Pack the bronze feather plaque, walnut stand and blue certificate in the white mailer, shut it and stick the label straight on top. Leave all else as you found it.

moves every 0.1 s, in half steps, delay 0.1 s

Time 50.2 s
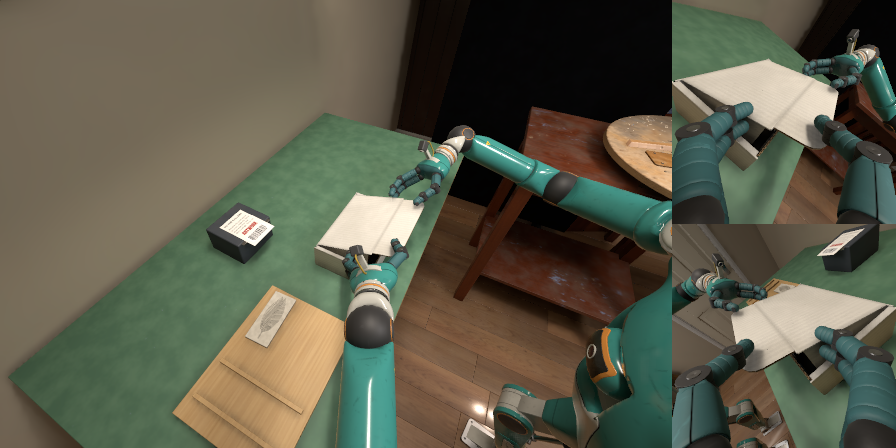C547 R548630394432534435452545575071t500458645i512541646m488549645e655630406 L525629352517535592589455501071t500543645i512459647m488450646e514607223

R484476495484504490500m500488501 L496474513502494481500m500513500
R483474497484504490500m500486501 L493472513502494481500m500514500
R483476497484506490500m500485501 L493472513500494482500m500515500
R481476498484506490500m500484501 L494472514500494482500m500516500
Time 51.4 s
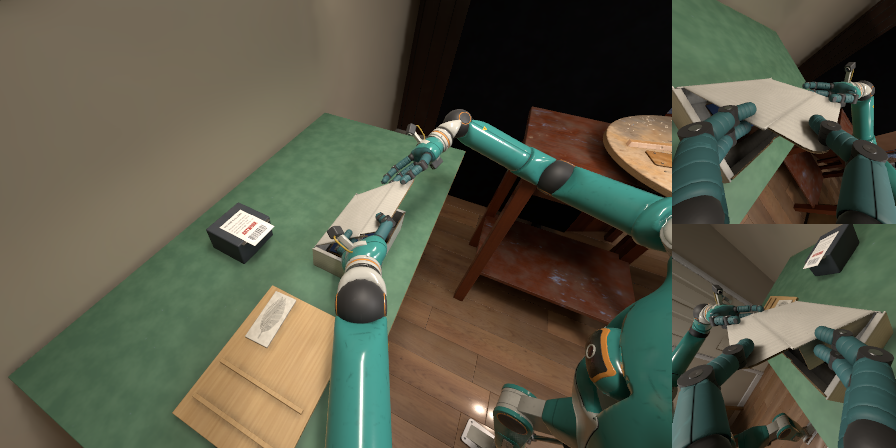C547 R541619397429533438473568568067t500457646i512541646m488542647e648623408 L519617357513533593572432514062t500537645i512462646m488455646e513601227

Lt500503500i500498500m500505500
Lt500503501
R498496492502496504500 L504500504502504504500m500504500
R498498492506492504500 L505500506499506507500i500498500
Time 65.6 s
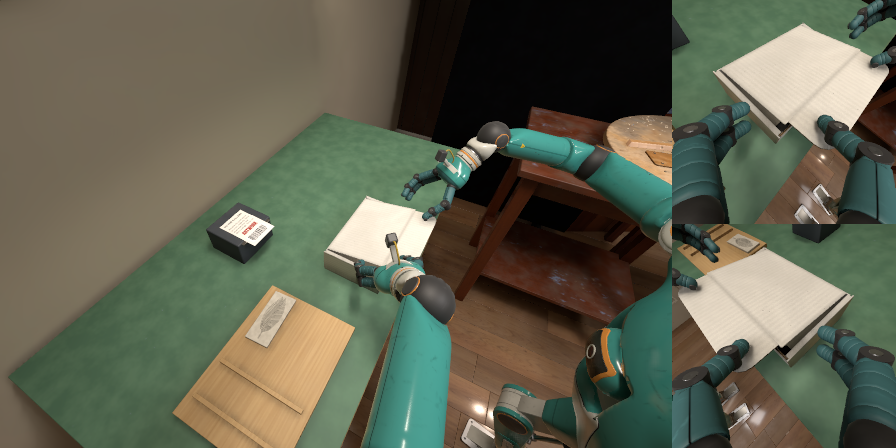C547 R557635393432567470468510594076t500452645i512545647m488545647e669613411 L529633345491566574597490520075t500546645i512455647m488455647e513584230

R510512493536506495500 L512514496477494530500
R510514493535506494500 L512514496478494527500
R508512494531506495500t500501500 L512512496480494523500
R506512495523504497500 L509514495485496519500
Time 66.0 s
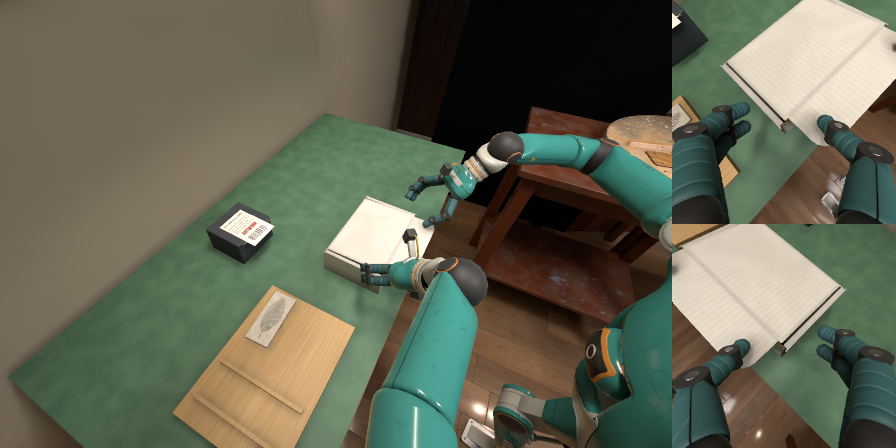C547 R559638392434575495473483595075t500453645i512545647m488545647e669609412 L531637344471575560595517524075t500546645i512455647m488455647e514581242

R504516496514502497500 L505516497490498512500
R503522496508500498500 L502520499494498505500
R502524499 L502524499
R500522500t500499501 L502522499
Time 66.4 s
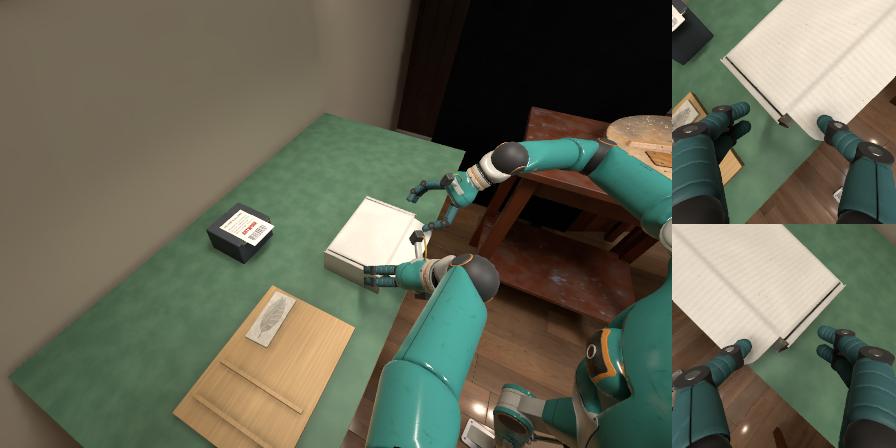C547 R560641392435576503474474593073t500455645i512545647m488545647e668609412 L532639343465576555593526525074t500546645i512455647m488455647e515581248

R500514500t500498501
Lt500501500
hold
Rt500498500
R498510501t500497500 L498506501
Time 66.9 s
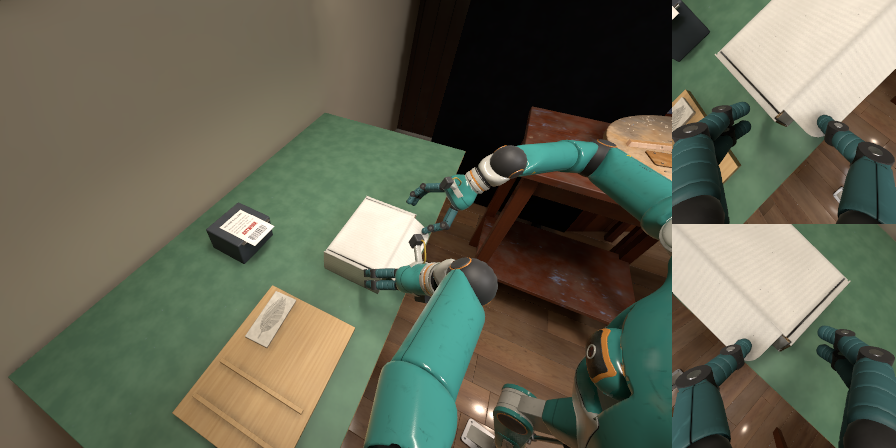C547 R560643392435576503474474593073t500455646i512545647m488545647e668610412 L532642343465576554593526525075t500546645i512455647m488455647e514582249

R496518504 L495514503
R492524506 L491520505
R487526506 L488522508t500501501
R486524507 L487522509
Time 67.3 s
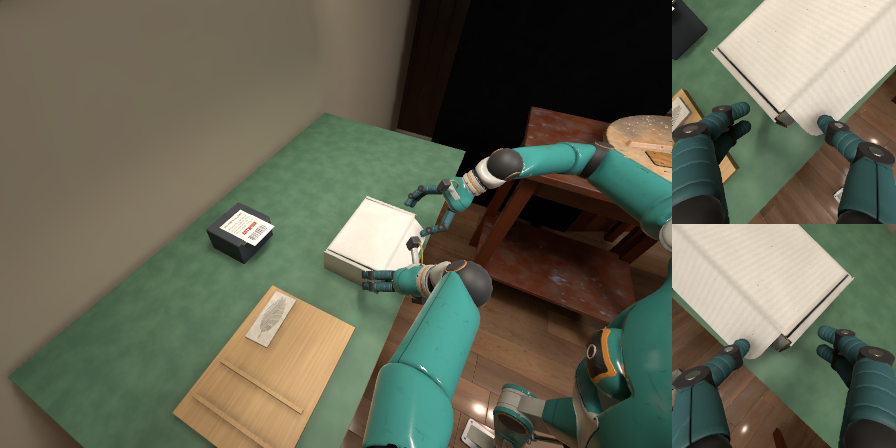C547 R559646392435576503473474593076t500452646i512545647m488545647e668611412 L531644344465576554593526525075t500547645i512455647m488455647e514584249

R485520510 L484518508
R487516509 L486514507
hold
R498498501t500501500 L496500502
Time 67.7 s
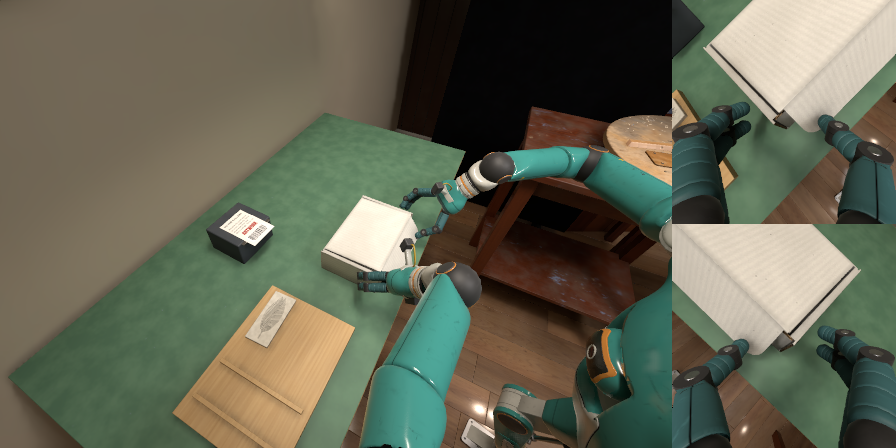C547 R557649394435576502473474593076t500452646i512545647m488545647e666614411 L529647345465576555594525524076t500547646i512455647m488455647e514586249

R507488496 L503488496
R511474495498500501500t500502500 L511474495503502501500e501480493
R511464495494498501500 L511462495505504497500t500499499e502476486
R505458497487492502500t500503500e513474503 L505458497508508489500e499478467
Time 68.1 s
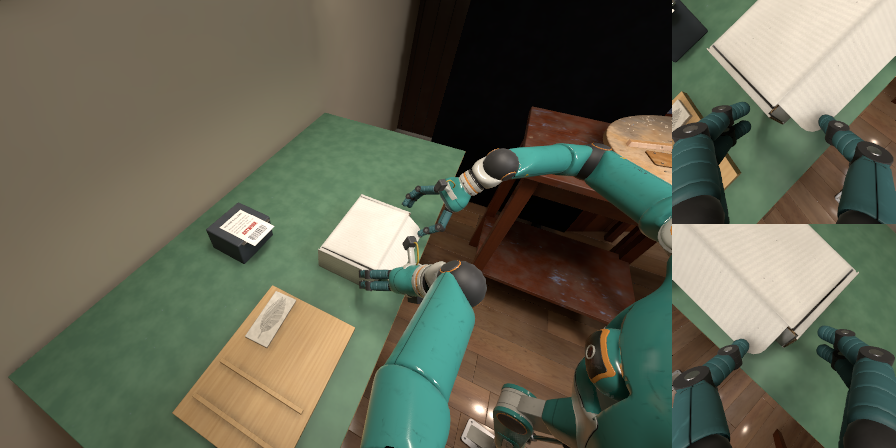C547 R558645393435576502473475593076t500452646i512545647m488545647e667612412 L530644344466576556594525524076t500548646i512455647m488455647e514584248

R496454502479486504500t500502500 L495452503513512482500
R490456507473486505500 L488456504518514478500
R490468507467488505500 L488470504521512476500
R491474505465492506500 L489474505523508475500
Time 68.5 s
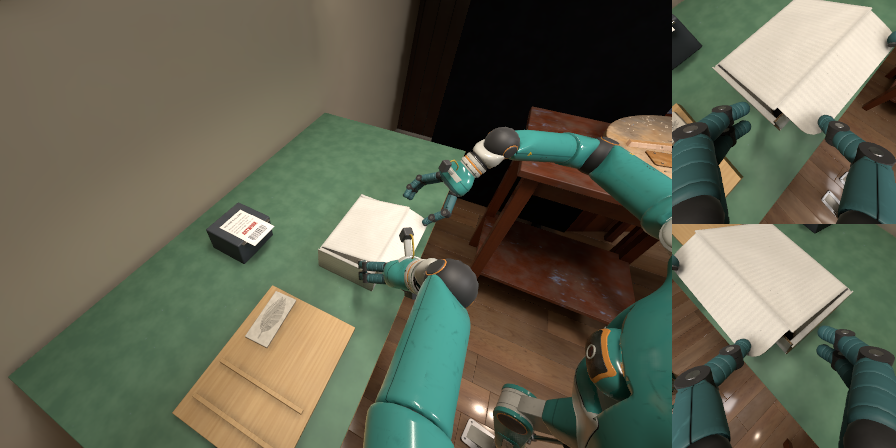C547 R558636393433573483465490593074t500454646i512545647m488545647e669608412 L530634345481573566598510517075t500547645i512455647m488454647e514581239

R491482505465496506500 L494482505522504473500
R493484504465496506500 L494484505524504472500
R494486505465496506500t500499500 L493486504524504472500
R494488505467496505500 L492486502522504473500
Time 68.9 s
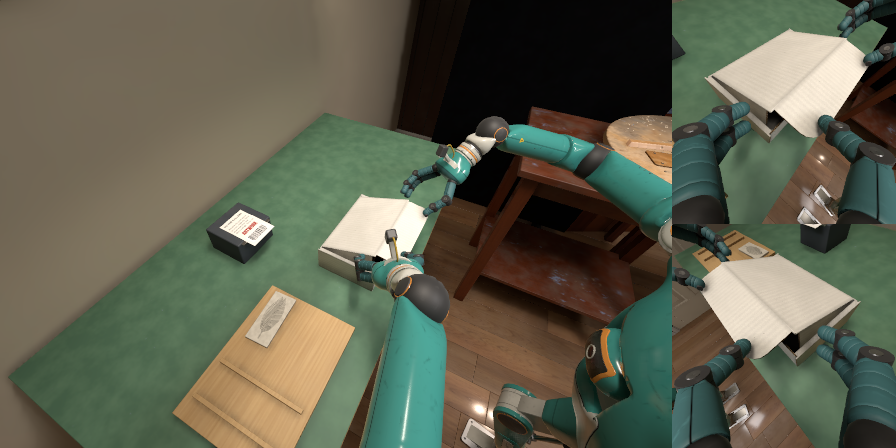C547 R556631393431562462462513591074t500454646i512545647m488545647e668612412 L529630346498562578598487513075t500547645i512455647m488454647e514584229

R493488504469498505500 L493486504520502477500e503506479
R495490503475498504500 L493490504517502480500
R496494502484498504500 L497492504513502487500
R497498499490498503500 L498498501507500492500
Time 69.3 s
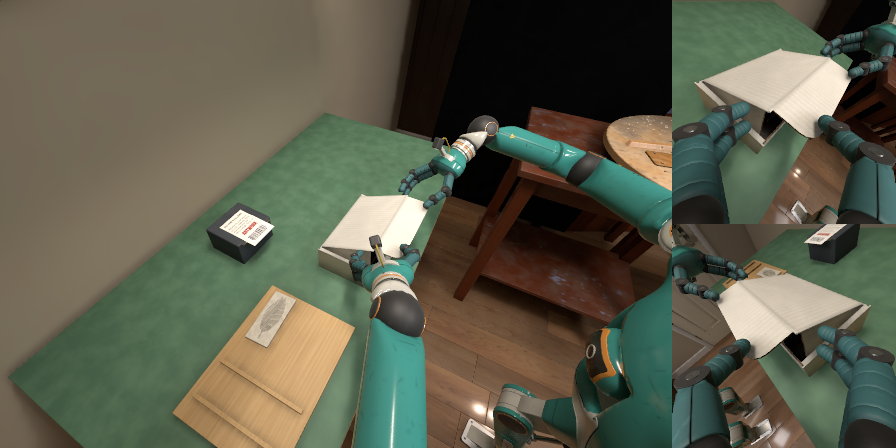C547 R555628394430550449459530586075t500453646i512545647m488545647e666618411 L527627347508550586595470509075t500547645i512455647m488454647e514586223

hold
R500500500 L500500500
hold
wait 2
Le498524496
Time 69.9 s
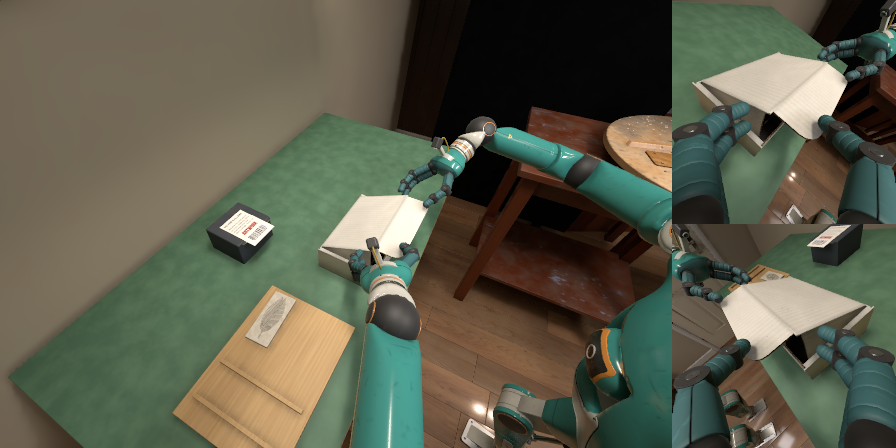C547 R554628394430548447459533585075t500453646i512545647m488545647e665619410 L527626347509548587594467508075t500547645i512455647m488455647e514587222

Le497542495
Le498542496
Le499540498
Le500544500
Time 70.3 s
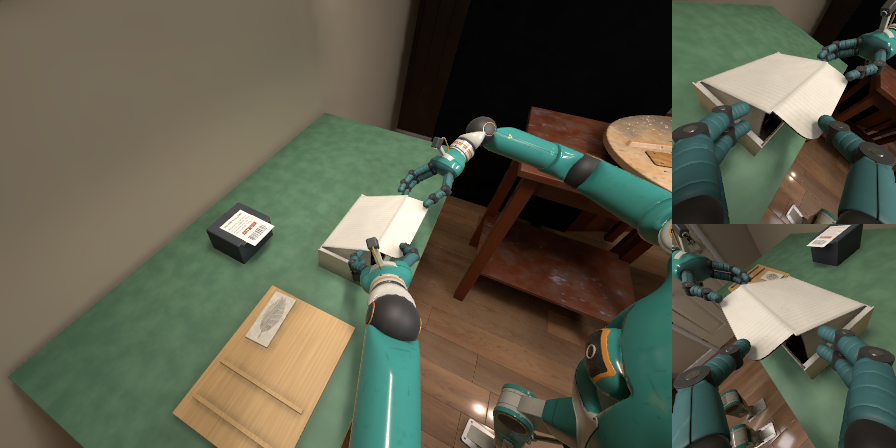C547 R554628394430548447459533585075t500453646i512545647m488545647e665619410 L527626347509548587594467508075t500547645i512455647m488455647e514593222

Le502546499
Le503542501
hold
hold
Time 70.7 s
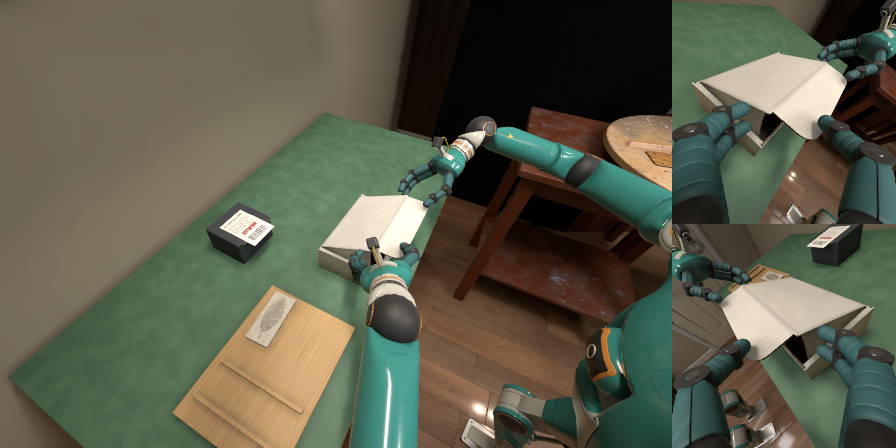C547 R554628394430548447459532585075t500453646i512545647m488545647e666619410 L528626347510548587594467508075t500547645i512455647m488455647e514603222

L500500500
hold
hold
R499500503498498501500t500504500i500497500m500496500 L497500499502504499500t500496500i500504500m500504500
R497500504496494504500t500506500i500496500m500495500 L495502498506508499500i500503500m500503500
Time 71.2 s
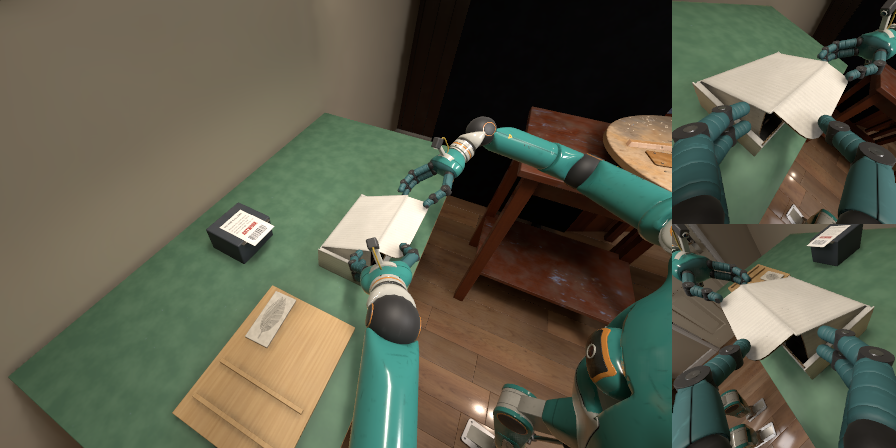C547 R554628394430548447459533585075t500453646i512545647m488545647e666619410 L528626347510548587594467508075t500547645i512455647m488455647e514603222

R495502507493488508500t500503500i500498500m500497500 L490504498510512497500t500487499i500510499m500510499
R492504511490482512500t500508499i500494499m500494499 L488504499514516497500t500496500i500503500m500503500
R490504512488480513500t500499500i500499500m500500499 L486502498517518498500t500501500i500499500m500500501
R491504509490482512500t500499500m500501500 L488502499517516498500m500497501
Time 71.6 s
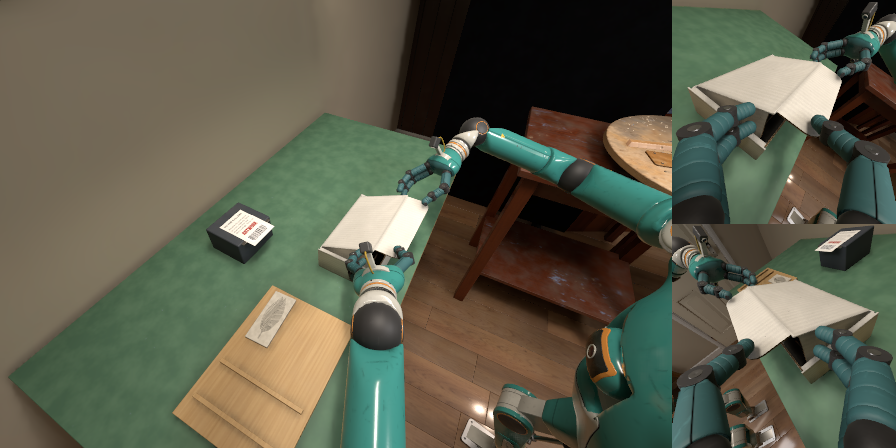C547 R553628395432541439450534579065t500459645i512541647m488541647e661623409 L526627347518542589594466497060t500538645i512462646m488461646e515606220

R492502502496488509500i500502500 L496502504511510499500i500498500m500498500
R490502494 L504502512505506502500
R490502485504500503500t500499500 L509500518502502504500
R490502480505502502500 L510502520498498505500
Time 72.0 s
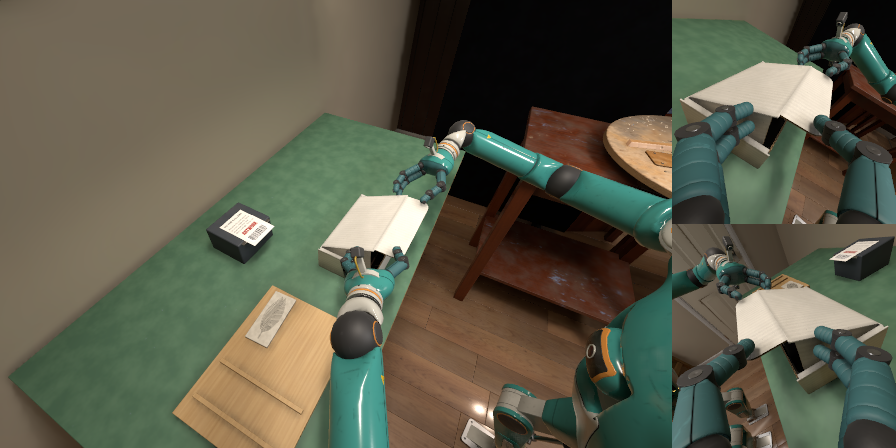C547 R552628395436534431440534573066t500458645i512541647m488541646e655626407 L525627348525535590593465487066t500542645i512459646m488459647e516613220

R488500477505502502500 L513500521498496505500
R487500475503502501500 L513498522
R487494482498504496500m500496501 L510490520499496498500m500505500
R487486491495504494500m500494501 L501484515497494495500
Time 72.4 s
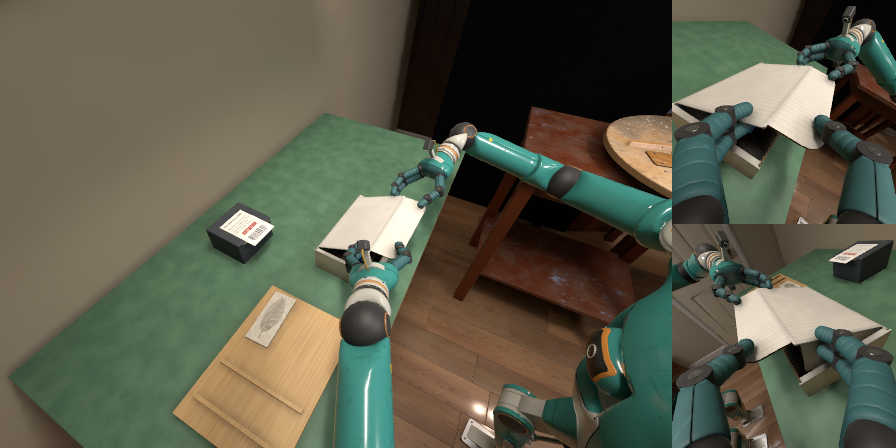C547 R550629392434536434442531575069t500458645i512542647m488546646e656626407 L526627351523536590594469489069t500542645i512458646m488455646e515611224

R488484495495504494500 L498482510496496493500m500506500
R489488496495504494500m500493501 L496486506496498493500m500506501
R493492495m500492501 L500490504t500500501
Rm500491500 L502494504
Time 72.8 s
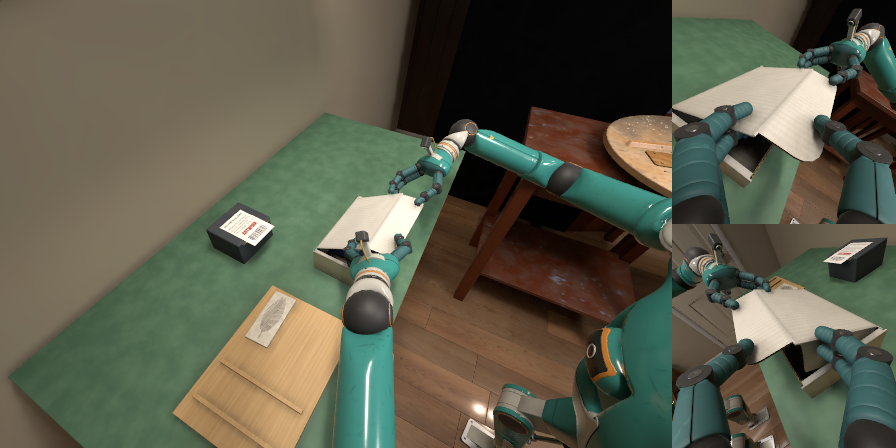C547 R548626391433537436446535577069t500457645i512542647m488545647e655624408 L526625354521538590593465493068t500542645i512458646m488457646e514608226

Lm500505500
Rt500503500i500498500m500497500
Rt500507500i500495500m500495500 Li500501501
Rt500509499i500494499m500494499 Lt500501500
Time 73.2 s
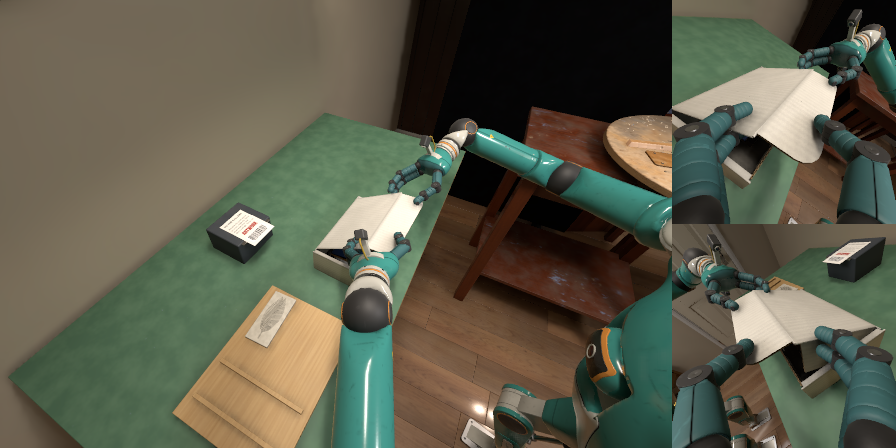C547 R547625391433538436447536577068t500458645i512541647m488545647e655624408 L526624354521538590593463494067t500542646i512458646m488459647e514608226

R496500493t500505500i500496500m500493500
R493500490t500501500i500499500 Li500502500
R491500487t500498500i500502500 Lt500500499
R490502485t500498500i500503500m500494500
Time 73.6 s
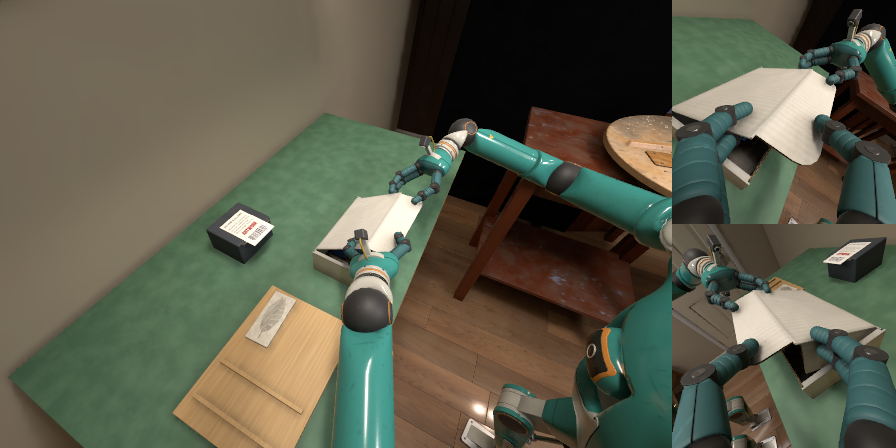C547 R546625391433538436448536577061t500463645i512536646m488545646e654624408 L526624354521538590593464494068t500543646i512458647m488459647e514608226

R490502485t500497500 Lm500503500
R493502486i500502500m500495500
R494500487t500498500i500502500 L504498503i500503500m500502500
Rt500498500m500496500
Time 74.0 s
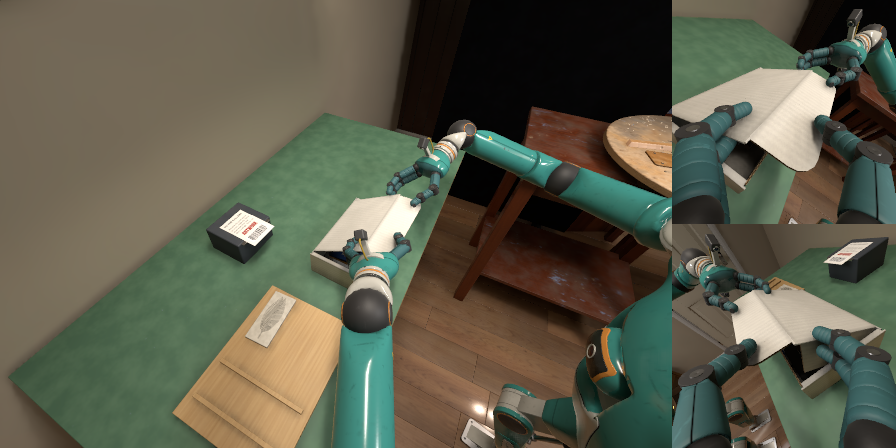C547 R545626390432538437448536577065t500460645i512539646m488545646e654624408 L526624354520538590593464494068t500543645i512457647m488459647e514608226

hold
Rm500496501
R496502493500496500500 Li500504500m500502500
R497502490503498501500
R496502488507500501500i500501500
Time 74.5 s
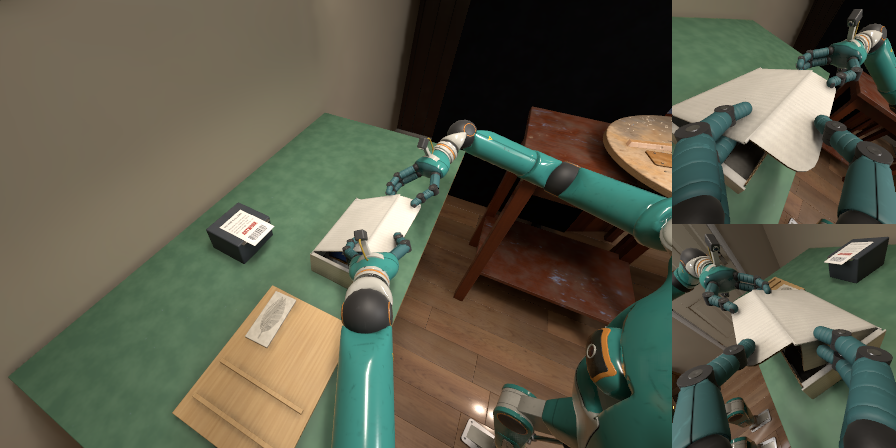C547 R545626389433538437448536577067t500459645i512540646m488545646e653624408 L526624354520538590593464494068t500543645i512457647m488459647e514608226

R495504487514502502500 Li500504499m500501500
R496504484521504503500t500499500 Li500505499
R496506484528506502500
R495506482530508503500
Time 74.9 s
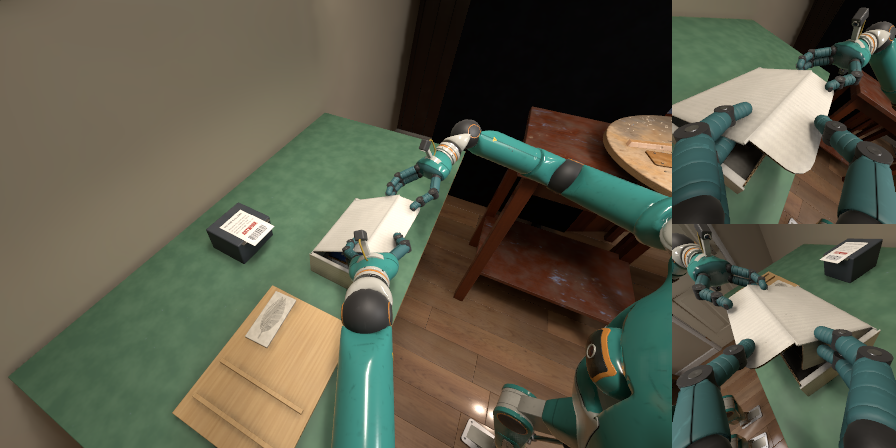C547 R545626388431545443450527582067t500459645i512541646m488546646e656622409 L526624354520538590593464494068t500543645i512458646m488459646e514608226

R495506482530510503500
R494508483530514501500t500506500i500495500m500493500 Li500505500
R494506483530516501500t500508500i500493500m500491500
R495506485529518499500t500509500i500493500
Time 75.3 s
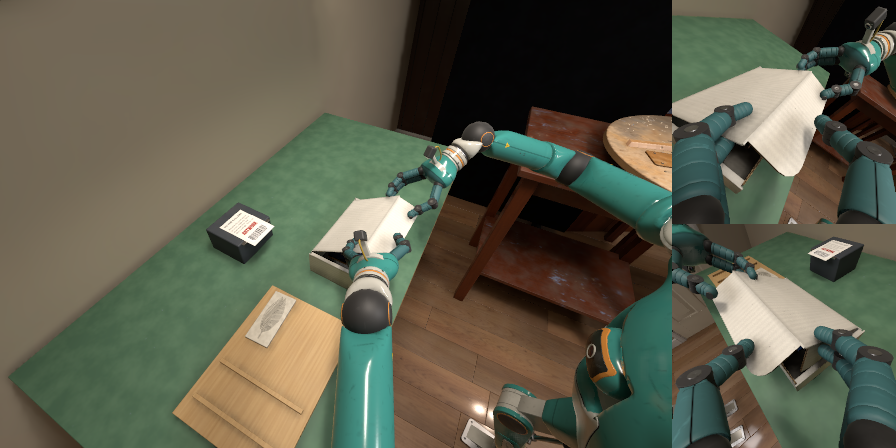C547 R544628386426556461458508590068t500458645i512540646m488547647e659616411 L526624354520538590593463494068t500543645i512458646m488457646e514608226

R493506486527518500500t500505500i500497500 Lm500504500
R492506488522514500500t500503500m500493500
R493504490514510502500t500501500i500501500
R495504491510506502500m500494500 Lm500505500
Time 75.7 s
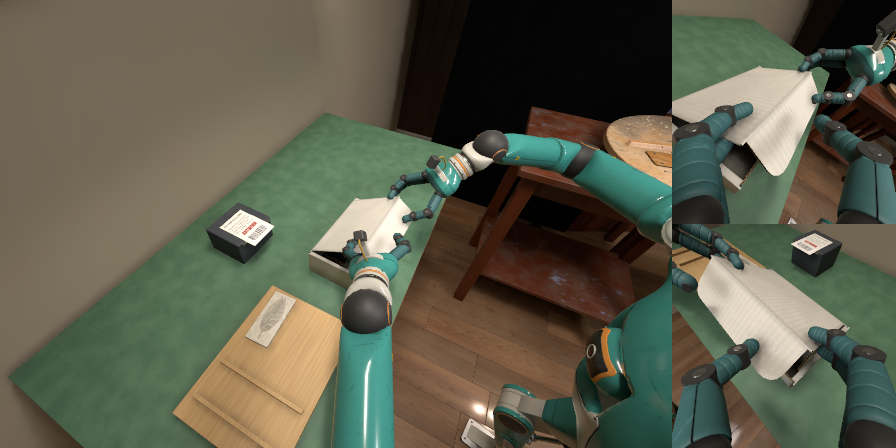C547 R544629385424561480469492595060t500464645i512534646m488546647e658611412 L526624354521538590593463494068t500543645i512458646m488457646e514608226

R497502495t500499500i500502500 Li500505501
Rm500494500 Lm500506501
hold
Li500504500
R497502495501502502500m500495500 Lm500506500
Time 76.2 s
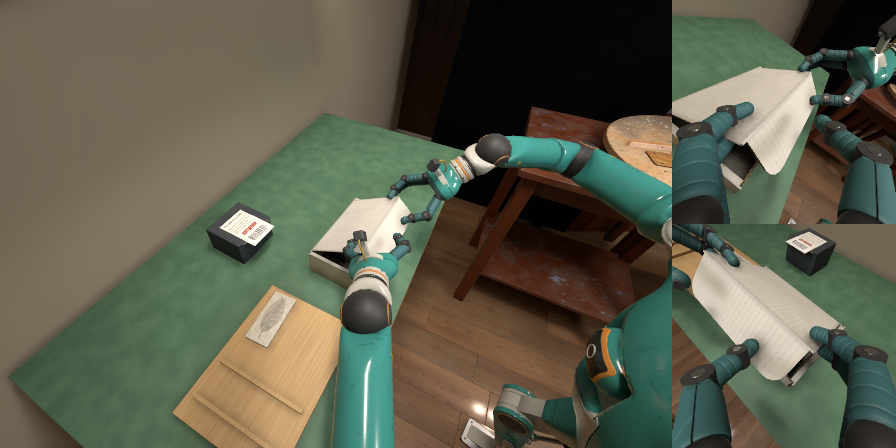C547 R543630384423562487472486595061t500463645i512536646m488546647e657611412 L526624354521538590593463494068t500543645i512459647m488457647e514608226

R496504493503504501500 Li500503500m500506500
R494506492507506501500t500499501
R493508490514514502500 Lm500506500
R490510489521520501500 Lm500507500
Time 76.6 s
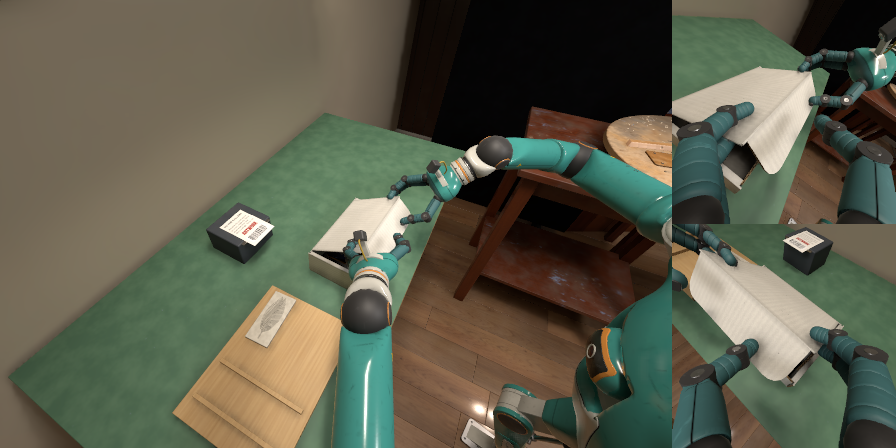C547 R543630384423563490475484596062t500463645i512536646m488547647e657612411 L526624354521538590593463494067t500543645i512459647m488458647e514608226

R489512488523524502500
R487512487523528502500 Li500502499
R486510489521530501500
R485508492515532499500 Lm500507499
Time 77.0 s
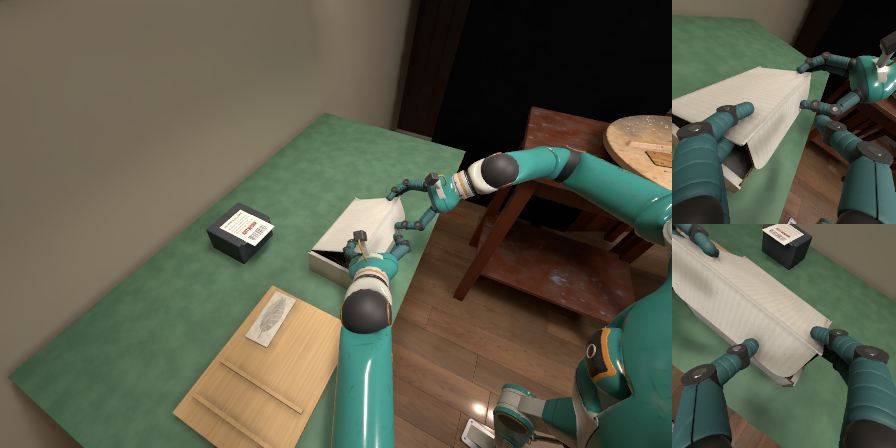C547 R541632383423562514492469595063t500463645i512537646m488548647e649614410 L526625354521538590593463494067t500543645i512459647m488458647e514608226

R483506493513532498500
R484504495510530497500
R488502495506522499500 Li500503500m500505500
R493502495504514500500
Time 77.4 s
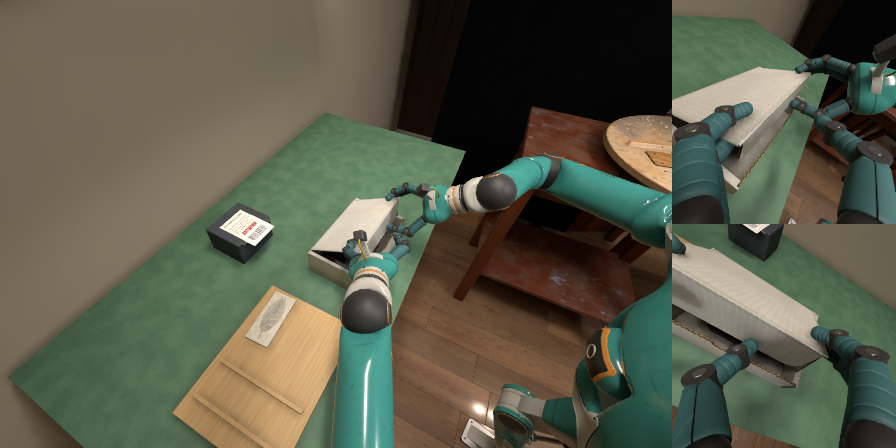C547 R539633383430561537512460591063t500462646i512537646m488548647e636617406 L526624354521538590593463494067t500543645i512458646m488460646e514608226

Lm500504500
hold
Lm500504500
hold
R498502496501502502500 L505496502m500503501
R500506496502502504500 L507500501502500504500i500504501
